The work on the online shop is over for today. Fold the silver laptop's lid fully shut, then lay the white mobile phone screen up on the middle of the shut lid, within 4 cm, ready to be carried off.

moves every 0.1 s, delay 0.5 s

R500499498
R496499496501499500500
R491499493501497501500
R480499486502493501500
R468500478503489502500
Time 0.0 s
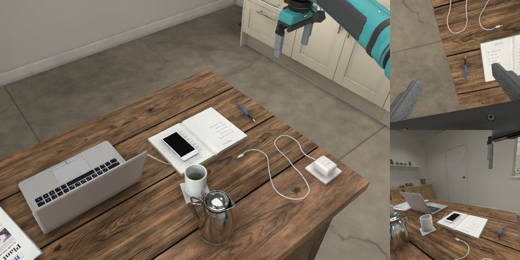C543 R571640491500600500421500439110

R457501469505486503500
R450501464506484504500
R447502461506482504500
R446503461506481504500
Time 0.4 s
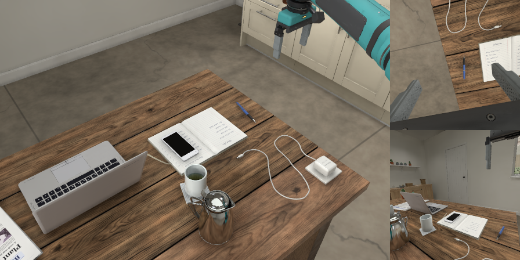C543 R568641489499600501423500436110

R446504460506481505500
R446504459506482505500
R446504459506482505500
R446505459505481505496
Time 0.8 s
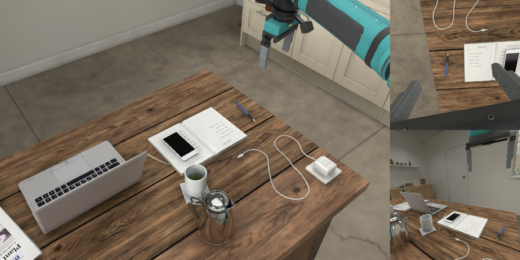C543 R554641479496600506434501425110

R446506460505481505500
R446506460506481505496
R446507459506481505500
R446508459506481505496
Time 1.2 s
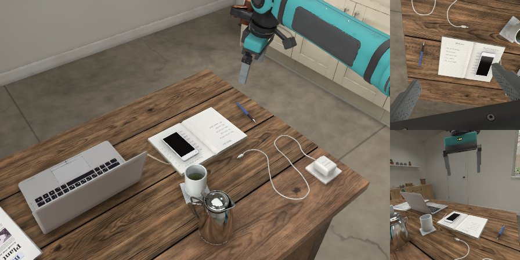C543 R533643462488599512455505411110

R446509459505481505500
R447509459505482505496
R447510459505482505500
R447510460506481505496
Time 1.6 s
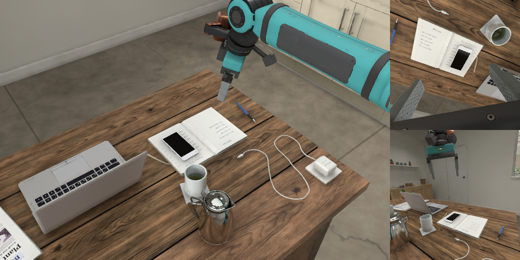C543 R514646447479597515477510403102

R447511461506481504500
R447513461506481504496
R446515461505481505500
R446516462505481505496
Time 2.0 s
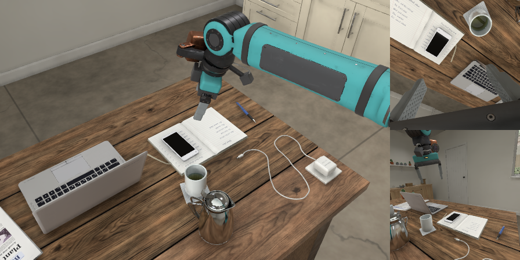C543 R496650432471594515499516401094

R447518463505481505500
R447520464506481505500
R447522466506481505500
R447524468506481505500
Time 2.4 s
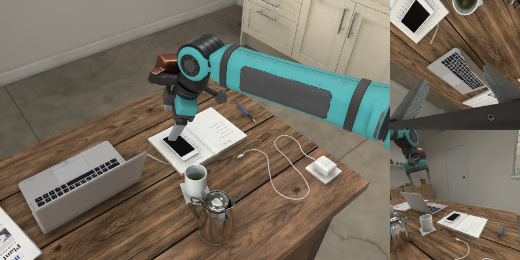C543 R479654420464592515518523404086

R449528471505482504500
R452530476505483504497
R459530482503487503500
R467527488
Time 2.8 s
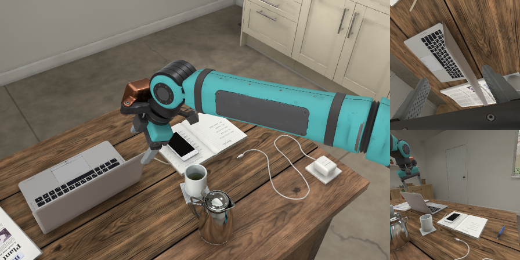C543 R461661406456589512538531413082

R477521494
R486515497500499501500
R492508499
hold
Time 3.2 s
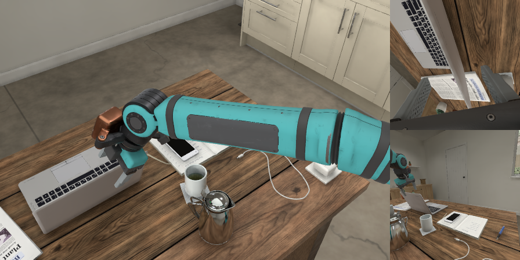C543 R441673394449586507555539426079

R500500500
hold
hold
hold
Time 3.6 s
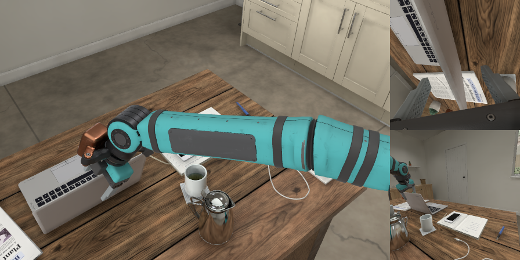C543 R434679393448585506557539428079

hold
hold
R502497500
hold
hold
R502498499
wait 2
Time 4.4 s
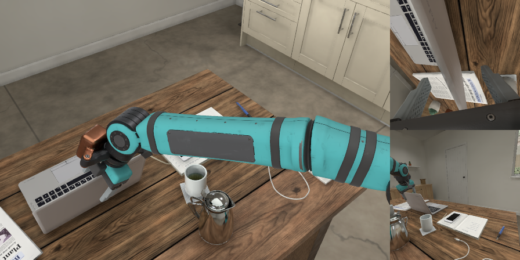C543 R434680393448585506557539428079

R501498500500500500460
R501498500500500500460
R501498500500500500460
R502498500500500500460
R502498500500500501473
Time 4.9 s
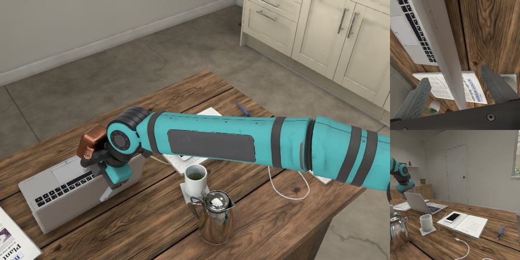C543 R434679392448585506557539428079

hold
hold
R500497503499501500500
R498496506497501498500
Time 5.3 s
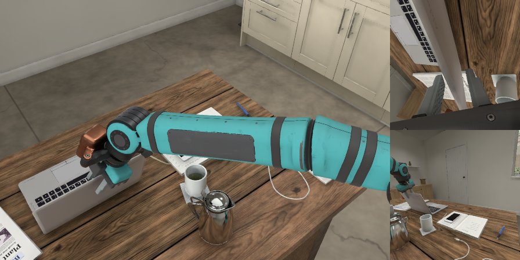C543 R434679393448585506557539428027

R494494512493501496500
R489492518489501493500
R485492523486501490500
R484493525484501490500
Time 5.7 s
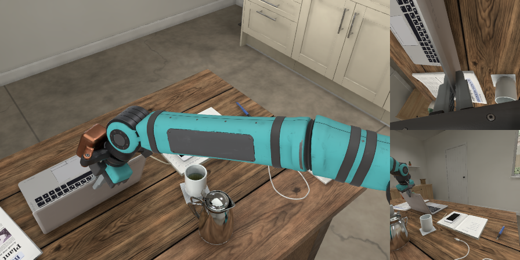C543 R434679392449586505557539428005

R483494525484501489500
R483496526484501489500
R483498526484501489500
R483500525484501489500
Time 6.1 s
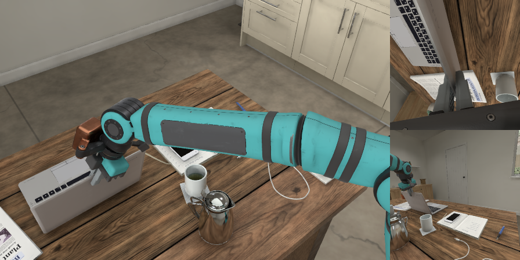C543 R432677396455589497560528425005

R484502525484501489500
R484504524484501489500
R485505523485502490500
R486507522486502490510
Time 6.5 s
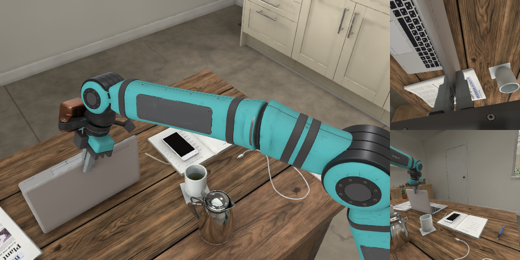C543 R426675403467593482562507422005

R485510523490502493500
R484513525494501496517
R483514526501501501500
R481516528507501505518
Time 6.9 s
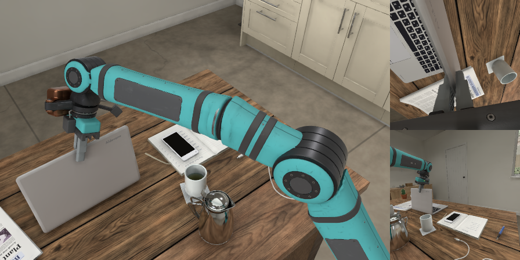C543 R420675411480592465562484423005

R479519530512501509500
R478522532515500511520
R477525534516500511500
R476527535516501512524
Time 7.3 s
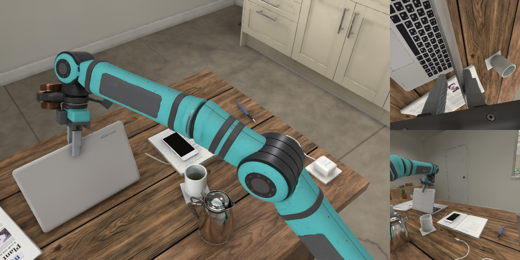C543 R414678419488588454559469425027

R476531535516501512500
R476534534517500512506
R480538529516500511500
R485539523515500510500
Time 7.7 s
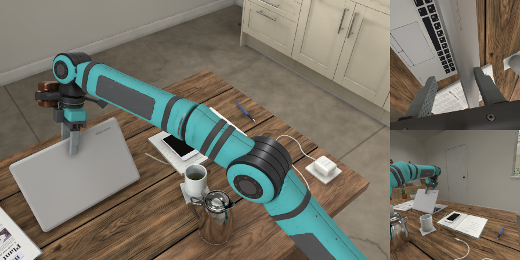C543 R405685430480591465561483423067

R491536515511501508500
R495532509508500506500
R498525505505500503500
R499518503
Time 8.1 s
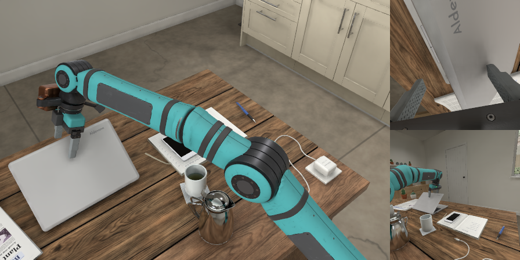C543 R397695441467592480562505421097

R501510501
R501505500
hold
hold
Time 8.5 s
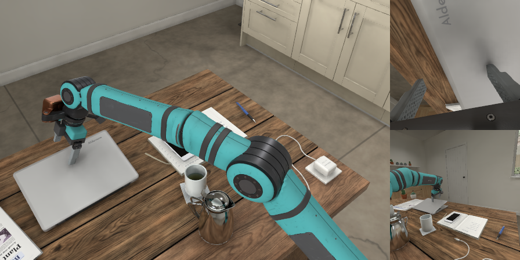C543 R393707446459591490560519422095

R501503500
R501504500
R501506500
R501506500
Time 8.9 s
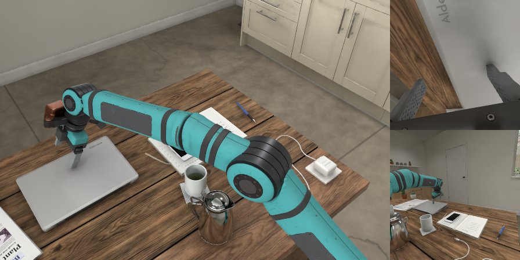C543 R393710447459591491560520423095

R501506500
R502506500
R502506499
R502506499
R502506499
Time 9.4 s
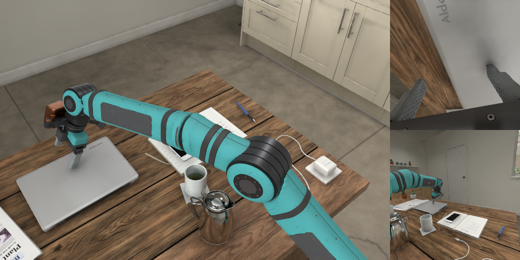C543 R392711447459591491560520423095

R501506499
R501506499
R501506499
R501507499
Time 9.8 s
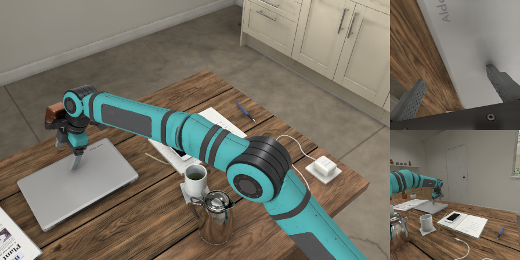C543 R392712447459591491560520422095

R501509500
R501499500500500500500
R501498500501500500500
hold
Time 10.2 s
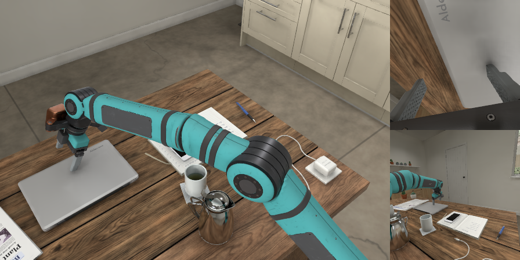C543 R392714447459591492560520422094

hold
hold
R501499499
hold
R503497499501501500500
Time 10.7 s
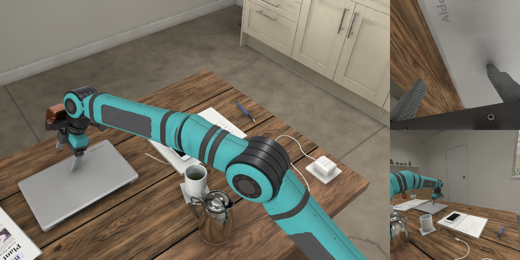C543 R392714447459591491560519422095

R505493500500503500500
R511488501499507499500
R518482504498511498500
R526479506498515496500
R533479508497518496500
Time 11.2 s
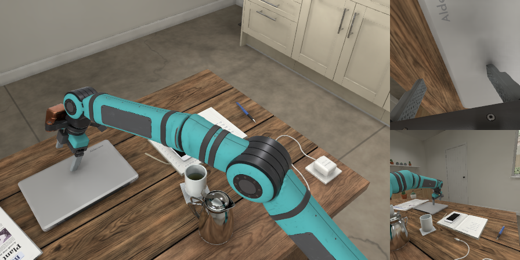C543 R392714447459591492560520422095

R538481509497520495500
R541485510496521495500
R542488510496521495500
R542490510496521495500
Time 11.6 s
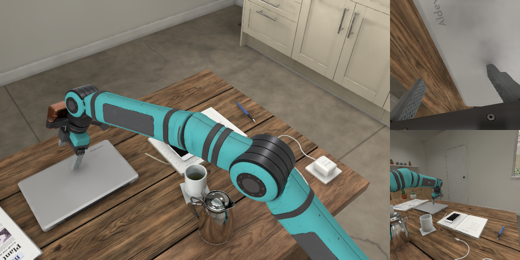C543 R396710448460591494553518417096

R543492509496521495500
R543493509496521495500
R544495510496521494500
R543495510497520494500
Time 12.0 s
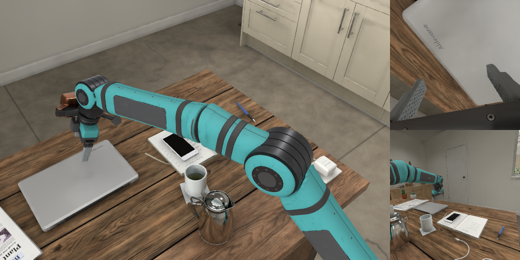C543 R407705451464593499535513407096

R543497509497520494500
R543497509496520495500
R544500510496521495500
R544501509496521495500
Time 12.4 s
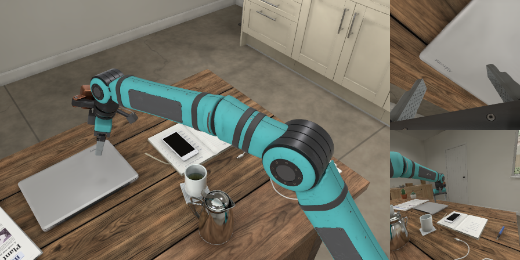C543 R422702455470595503510506401096

R544502509496521495500
R544503509496520495500
R543503509496520495500
R543505509496521494500
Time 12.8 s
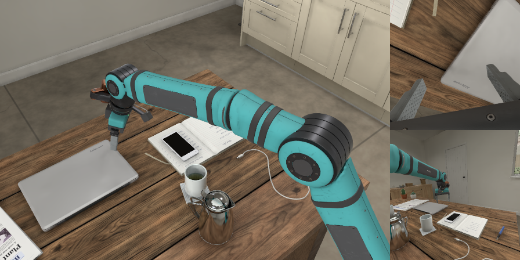C543 R439701459479598506482502402096

R542507509497521494500
R542509508497521494500
R540512507496520495500
R537514507496519495500
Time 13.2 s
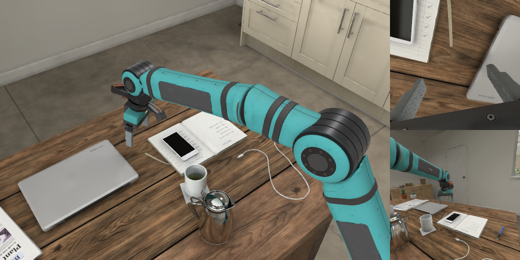C543 R454703463486599505457499410096

R531515506497515496500
R526516506498511497500
R519515503499506498500
R513512502
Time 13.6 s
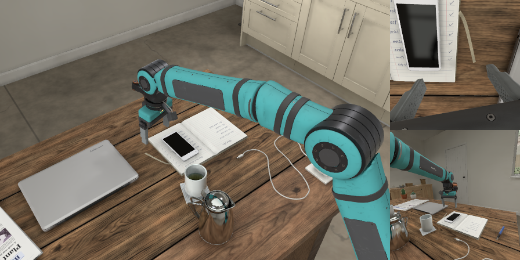C543 R469706467494600504435499424096

R507507501
R504503500
hold
hold
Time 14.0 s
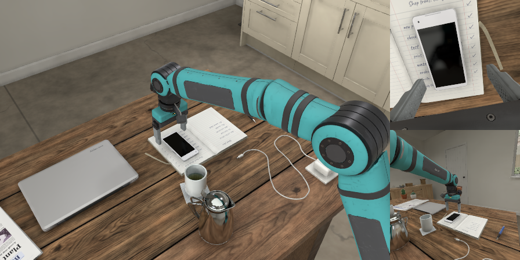C543 R479712470499600501423499437096

hold
R500499500
R500502501
R500504501
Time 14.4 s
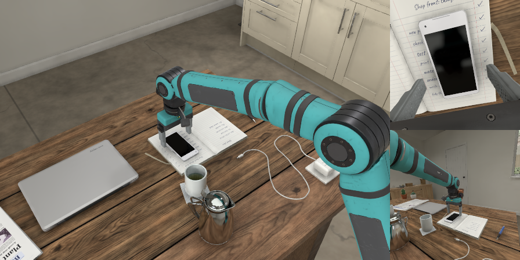C543 R481715470499600501422500438096

R500505501
R499505501
R499505501499501500500
R499505501
R500505501
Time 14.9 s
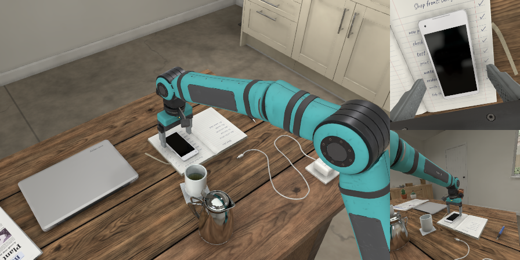C543 R481716471499600501422500438096

R501504500
R501504500
R501503499
R501503500
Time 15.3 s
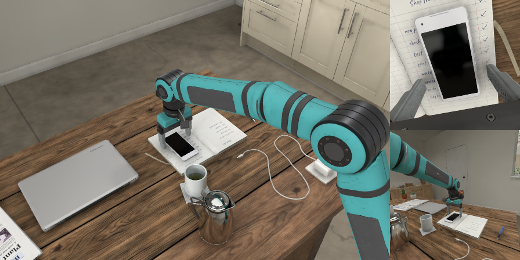C543 R481718471500600500422500438096

R501499500
hold
hold
hold
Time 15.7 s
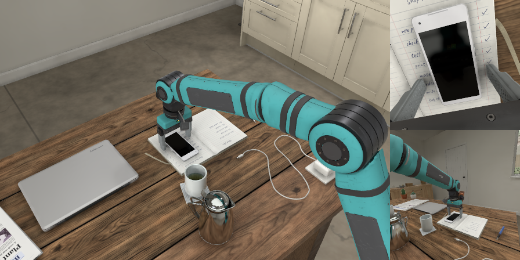C543 R481720471500600500421500438096

hold
hold
R501498499
hold
R501498499500500500460
R500498500500500500460
R500498500500500500470
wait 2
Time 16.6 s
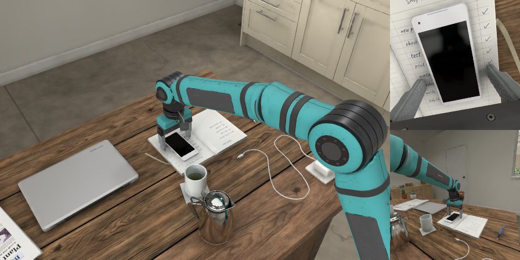C543 R481720471500600500421500438096

hold
hold
hold
hold
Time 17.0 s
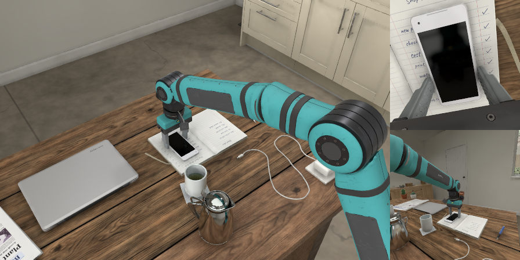C543 R481720471500600500421500438068

R499492498
R496486497
R486476492
R474470487
R461470481
R451473477
R446479474
R444483473
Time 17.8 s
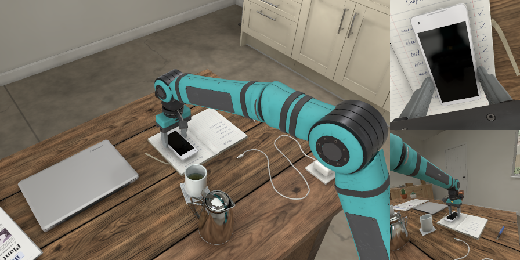C543 R480717471500600500421500438068

R443488472
R443491473
R442495473
R442497473
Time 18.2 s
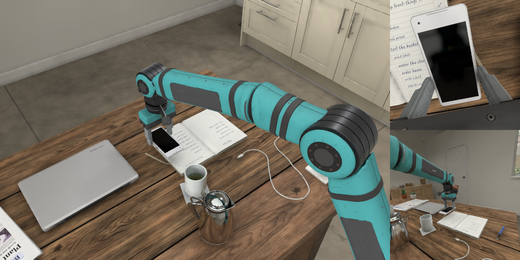C543 R463707462500600500421500438068

R442501472
R443503473
R444508473
R445512474
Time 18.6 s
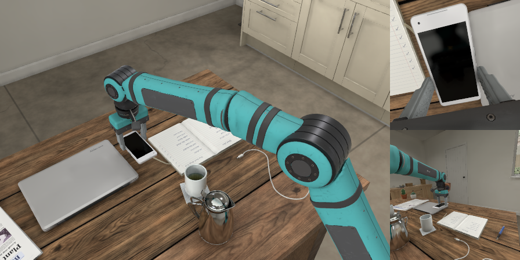C543 R443704452500600500421500438068

R451517476
R458520480
R470520485
R481519490
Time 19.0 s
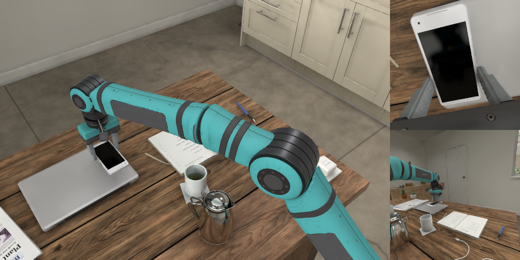C543 R422705442500600500421500438068

R491515495
R496510498
hold
R500501499
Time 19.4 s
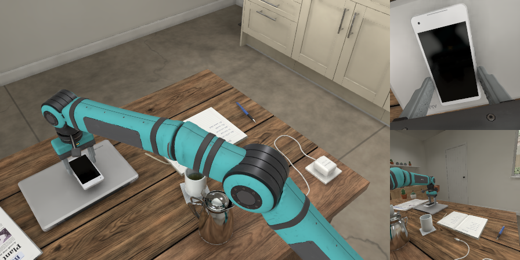C543 R407712434500600500421500438068

hold
hold
hold
R501498500
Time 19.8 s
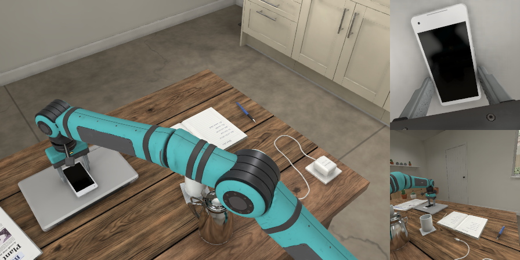C543 R403717432500600500421500438068

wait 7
R501498500500500500528
R501499500
R502500499
R502501499
hold
R501500499500501500500
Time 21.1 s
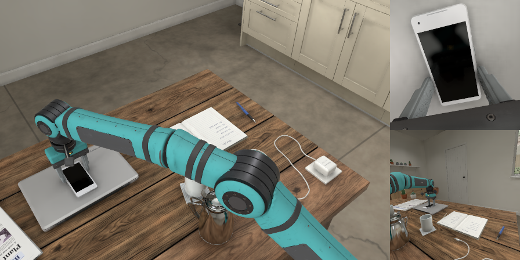C543 R403717432500600500421500438076

hold
R501496499
R502491499
R504480498
